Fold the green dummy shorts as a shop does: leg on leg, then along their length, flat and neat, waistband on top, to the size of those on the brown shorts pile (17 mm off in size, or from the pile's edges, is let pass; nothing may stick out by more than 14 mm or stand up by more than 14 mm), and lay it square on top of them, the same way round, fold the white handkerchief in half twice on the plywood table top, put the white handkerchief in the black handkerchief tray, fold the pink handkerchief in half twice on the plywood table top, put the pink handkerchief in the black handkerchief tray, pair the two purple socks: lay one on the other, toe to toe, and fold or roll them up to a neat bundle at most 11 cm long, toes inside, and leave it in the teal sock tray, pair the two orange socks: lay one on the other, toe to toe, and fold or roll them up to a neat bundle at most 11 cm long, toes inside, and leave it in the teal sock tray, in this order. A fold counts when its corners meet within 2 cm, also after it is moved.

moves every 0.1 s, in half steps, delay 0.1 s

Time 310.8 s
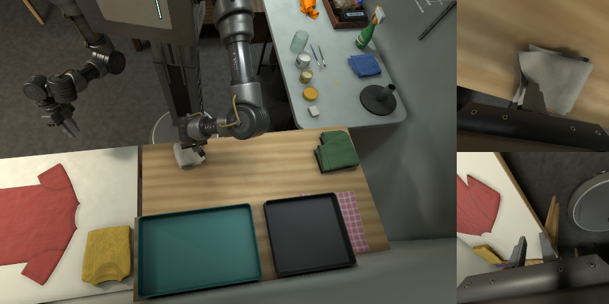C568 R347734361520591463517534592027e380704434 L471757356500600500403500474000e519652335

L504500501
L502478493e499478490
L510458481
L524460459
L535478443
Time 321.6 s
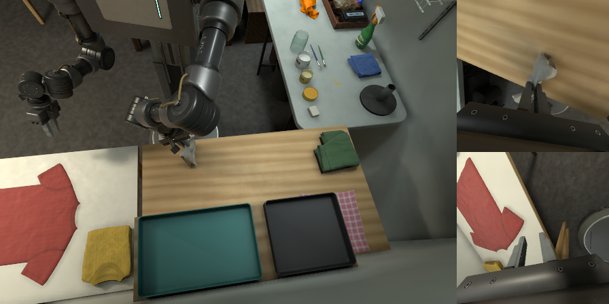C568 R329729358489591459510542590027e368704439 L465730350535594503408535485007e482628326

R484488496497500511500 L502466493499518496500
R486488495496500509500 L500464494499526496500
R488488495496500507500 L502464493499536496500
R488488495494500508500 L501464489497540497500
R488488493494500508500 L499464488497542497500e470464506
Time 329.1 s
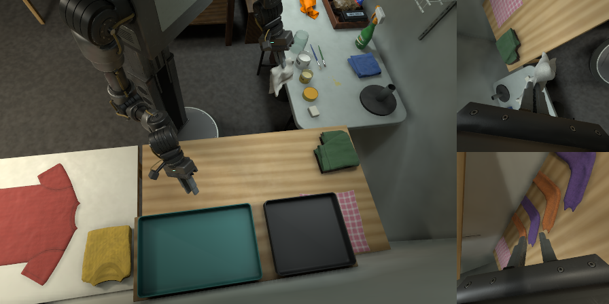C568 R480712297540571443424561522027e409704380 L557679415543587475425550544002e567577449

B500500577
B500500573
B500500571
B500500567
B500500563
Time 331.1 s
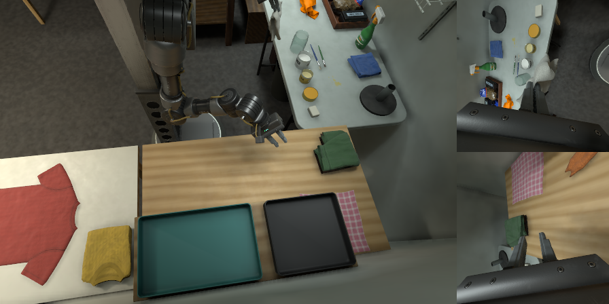C568 R560711346566571475425561476027e456704376 L559678487550586503414550494002e544577524

B554500499
B561500500
B563500500
B563500500
B561500500
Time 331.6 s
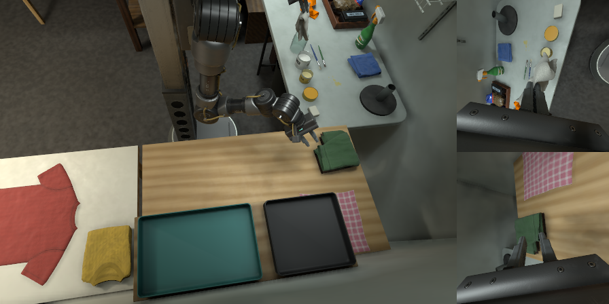C568 R593712348565571475424561476027e486704378 L591679489550587503413550494002e574577525

B556500500
B549500500
B539500500
B528500500
B516500500
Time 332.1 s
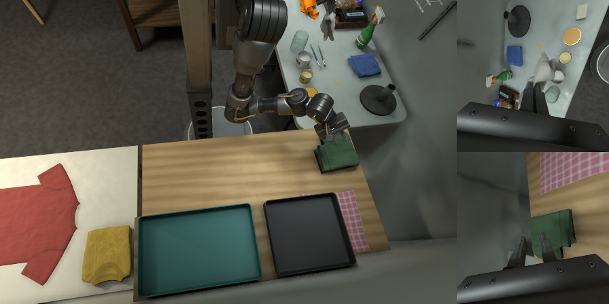C568 R620712349565572475424561476027e514704380 L619679490549587503413549494002e603577527

B505500498
L494496500500502498500 B499500494
B499500487
B500500479
R502502500500502500500 B500500472
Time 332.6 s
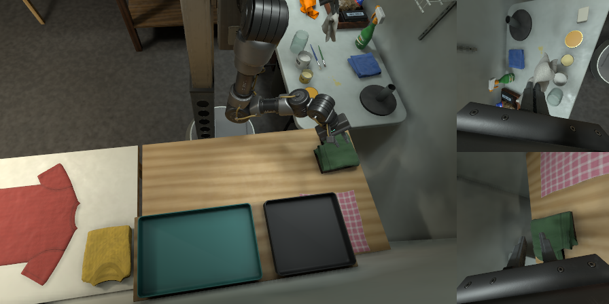C568 R619712347565571473424561478027e517704380 L621678487550586501414550497002e608577526

B500500465
R500500498 B500500458
B500500453
L497498497 B500500447
R498500500 L500500498 B500500441
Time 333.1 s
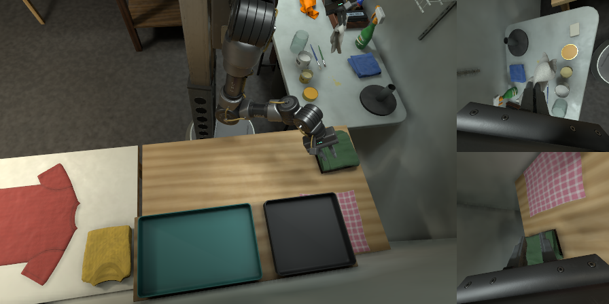C568 R602712330560571463421561490027e507704378 L626679469550587494414550510002e618577511

B500500436
R500500498 B500500432
B500500427
L498498499 B500500424
R498500499 B500500422
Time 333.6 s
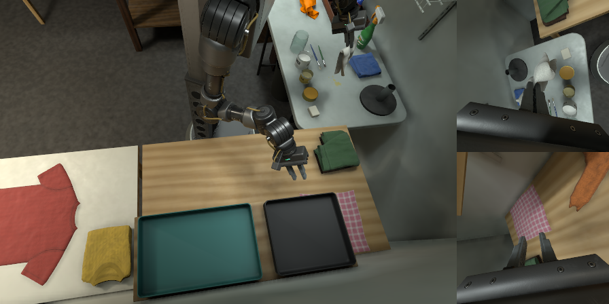C568 R569712309548571449421561511027e490704379 L628679437546587481420550532002e630577481

B500500419
B500500417
B500500416
B500500416
B500500416
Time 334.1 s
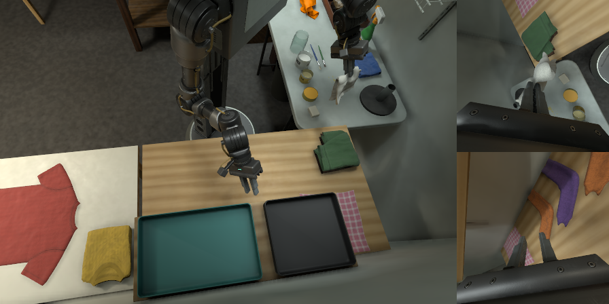C568 R523712296530571437428561534027e470704387 L618679400538587468433550555002e634577441

B500500416
B500500418
B500500421
B500500424
B500500427
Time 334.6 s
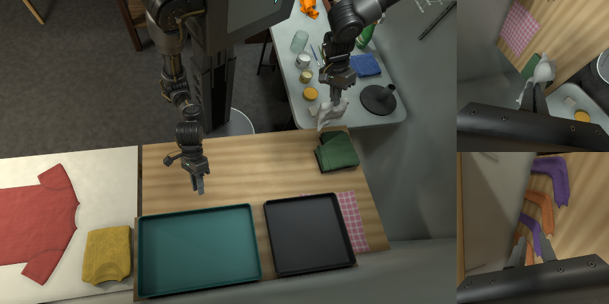C568 R476712297510571431442561554027e453704401 L598679368527587458453550573002e625577402

B500500431
B500500436
B500500440
B500500447
R502500500 B500500452
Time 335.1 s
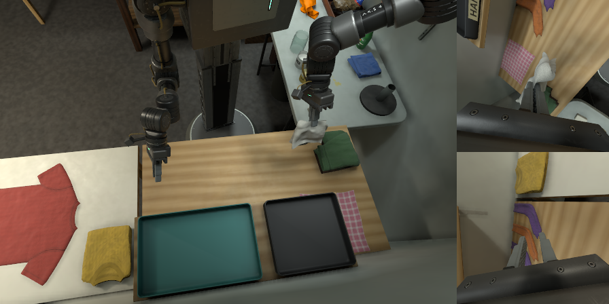C568 R440712309493571430457561567027e442704415 L575679347516587452472550582002e610577373

L502500501 B500500458
B500500465
L502500501 B500500472
B500500479
R502498500 B500500486
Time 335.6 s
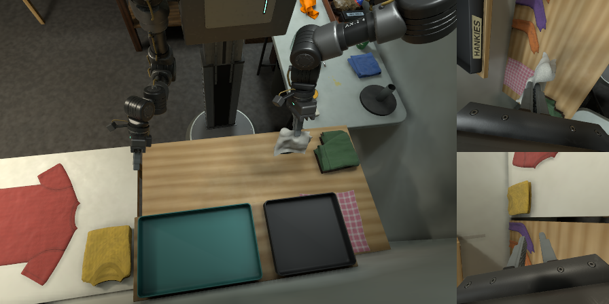C568 R422712319483571432467561572027e438704425 L561679338509587451484550585002e597577358

L502500501 B500500493
R502500500
Re507500504
hold
hold
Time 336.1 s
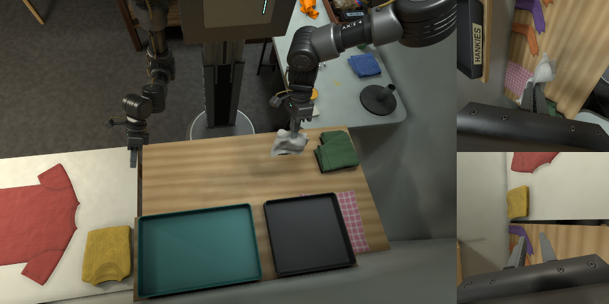C568 R420712321482571432468561572027e437704426 L559679338508587451485550585002e595577356

hold
hold
L500482492498500499500
L499462480494502500500
L497438466487504499500
L498424453485504498500
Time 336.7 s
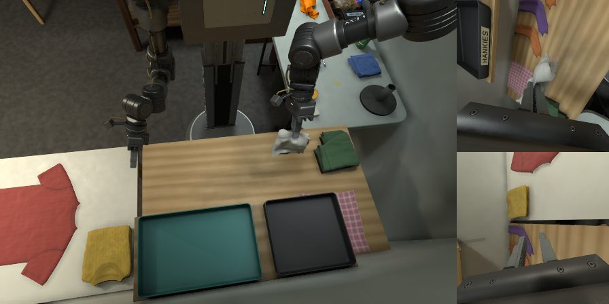C568 R420712320482571432468561573027e437704426 L559674335508585448486552584002e596575357

L500418444484504496500
L499422438483502496500
L500430434483502496500e508466523
L499438430483502498500e509474518
L499440424481502499500
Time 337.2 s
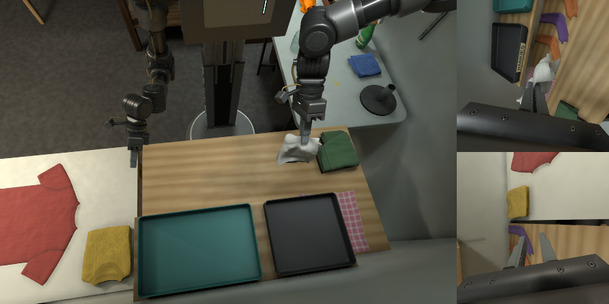C568 R420712321482571432468561573027e437704426 L559655320509577436490564576002e599564363

L499442418481502497500
L500448413481500497500
L502456411481500497500
L503470408481500497500
L505482406481500499500e498524486
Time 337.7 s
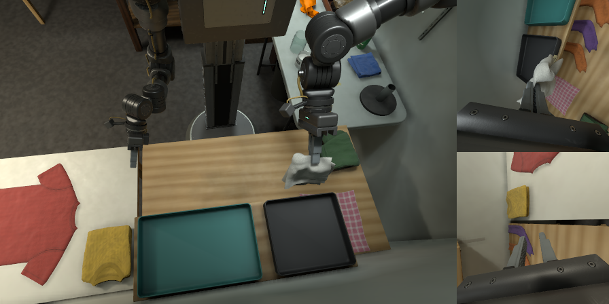C568 R420712321482571432468561573027e437704426 L559642299510565425492576565002e601563364

L507496405481500499500
L506502403481500499500
L508506403481502497500
L509508405483502496500
L511518408485500498500
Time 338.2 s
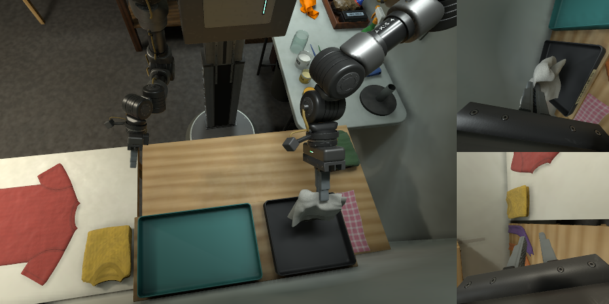C568 R420712321482571432468561573027e436704426 L560642275511553416494585552002e600571360

L511528415490500501500
L509532432
L505530449496502499500
L502520475
hold
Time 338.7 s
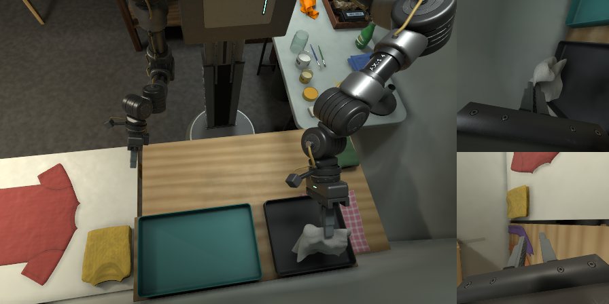C568 R420712320482571432468561573027e436704426 L562648257512547413494588547002e596582354

hold
L499500502
hold
hold
hold
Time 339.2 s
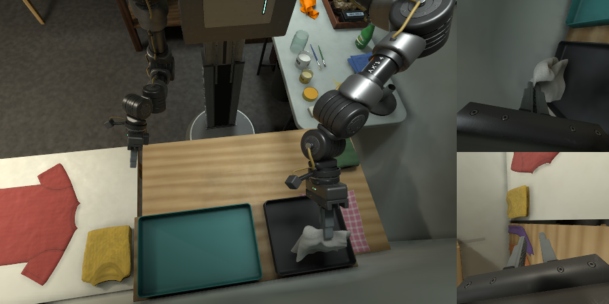C568 R420712321482571432468561573027e436704426 L562648257511547412494588547002e596583354

hold
hold
hold
hold
hold
L503506479
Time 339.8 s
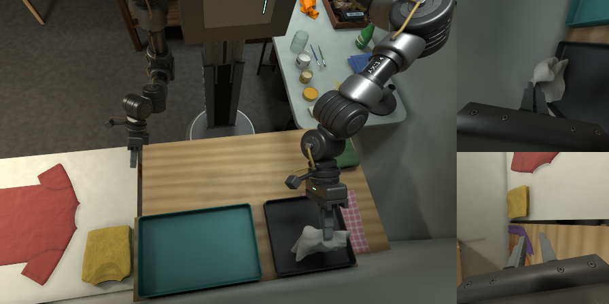C568 R420712321482571432468561573027e436704426 L562648257511547412494588547002e596583354

L505514464
L505526470e497540488
L500532494
L499538527500500502500
L495538551502500501500
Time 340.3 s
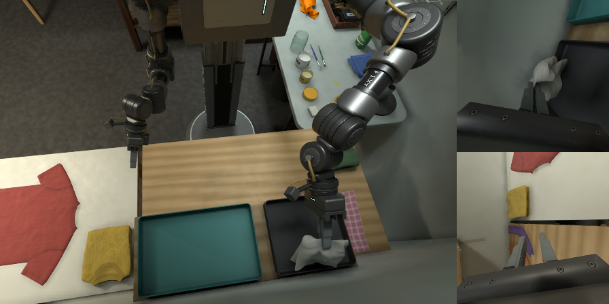C568 R420712320482571432468561573027e437704426 L563654252511547413494588547002e595590352

L494536555506500500500
L494532547508500500500
L493530537511500501500
L494532533511500501500
L496530532513500503500
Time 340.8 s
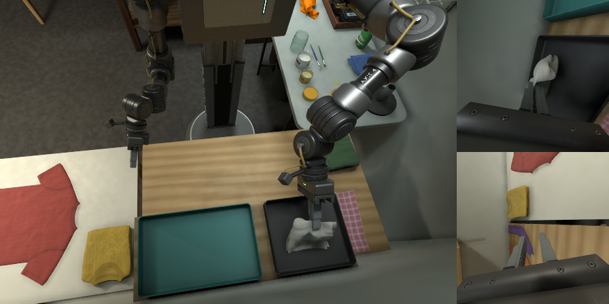C568 R420712321482571432468561573027e437704426 L561662264511553416493585552002e599591353

L496530532515500502500
L497530528515500502500
L496532524515500500500
L497530519515500502500
L498528515515500502500
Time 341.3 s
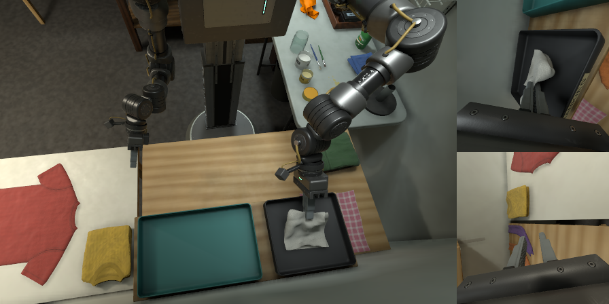C568 R420712321482571432468561573027e437704426 L560670271510563423492578562002e599593353

L499526513515498502500
L498528509515500502500
L499530504515500502500
L500532500515500502500
L500522498
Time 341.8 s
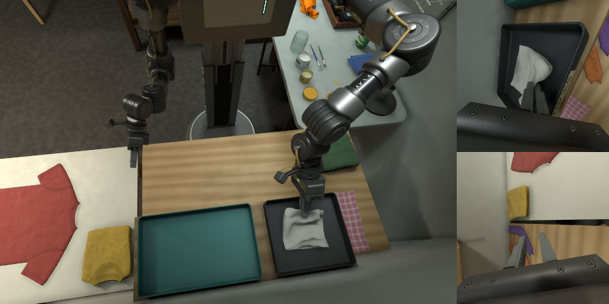C568 R420712321482571432468561573027e437704426 L560678273509572432491569572002e598595352

hold
L500500500
hold
hold
L502504500
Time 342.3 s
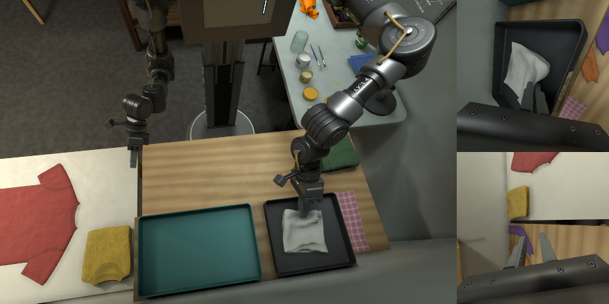C568 R420712321482571432468561573027e437704426 L560680273509574434490567574002e597597351

L501506498500500500506
L501504496
L501500496500500500510
L501496496
L500492498
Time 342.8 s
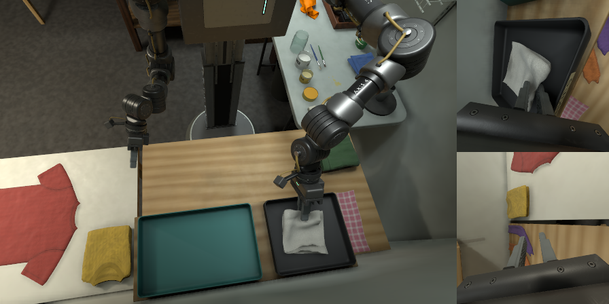C568 R420712320482571432468561573027e437704426 L560680272509574434490567574015e597597351

L498480509
L496470524
L495460536
L495454538502500500500
L501452527506500500500
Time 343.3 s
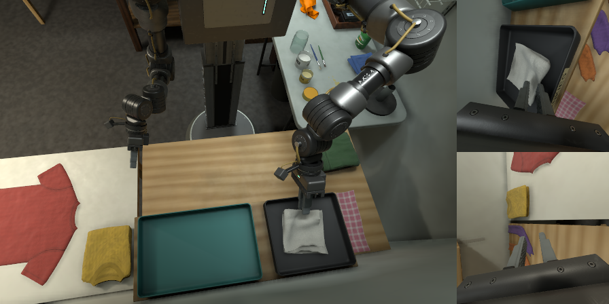C568 R420712320482571432468561573027e437704426 L560674277509574434490567574015e599593352

L507452511513500501500
L513454501517500502500
L516458500517500504500
L513470501
L504488501504500501500
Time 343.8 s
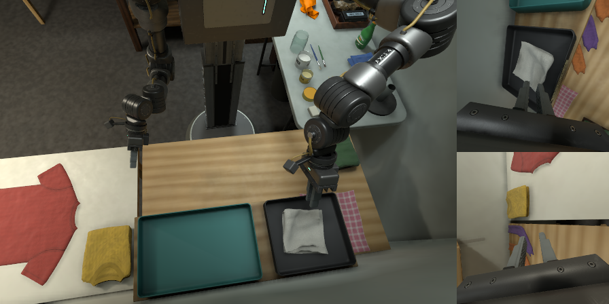C568 R420712320482571432468561573027e437704426 L562662279507581442489558581015e601584355

L500498502
hold
hold
hold
L513508493500500500495
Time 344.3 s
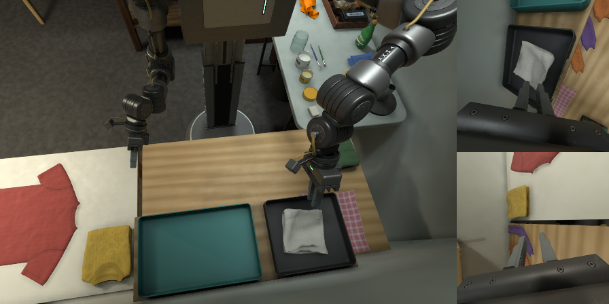C568 R420712320482571432468561573027e437704426 L562661279507582443489557581015e601583356

L523518486500500500492
L527528483
L523532484500500500490
L517538485
L512542489
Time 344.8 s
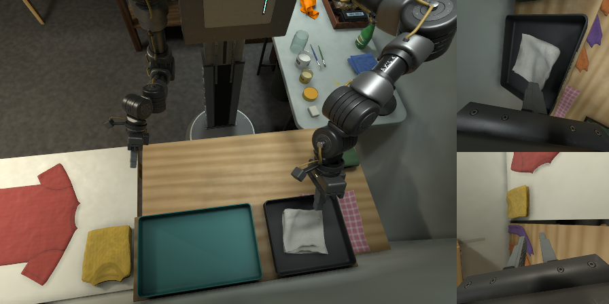C568 R420712320482571432468561573027e437704426 L567667276507582443489557581000e603587355

L508550492
L504554493
L502550493
L501538489
L505522478
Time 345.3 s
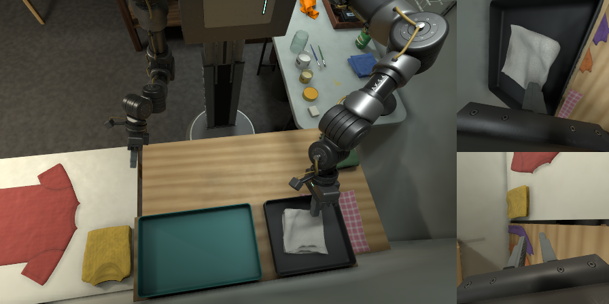C568 R420712320482571432468561573027e437704426 L569679273507582443489557581000e602595353

L507506461
L511502446
L515502436
L514502432
L513502439
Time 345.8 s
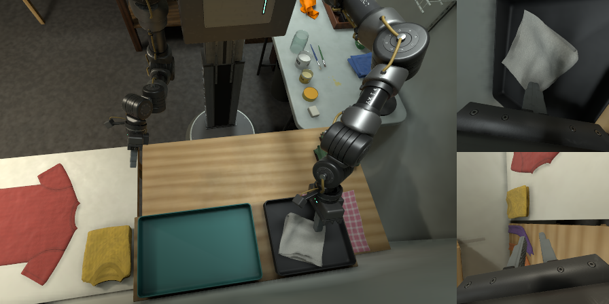C568 R420712321482571432468561573027e437704426 L571681262507582443489557581000e596600351

L509506456
L506510476
L504510491
hold
hold
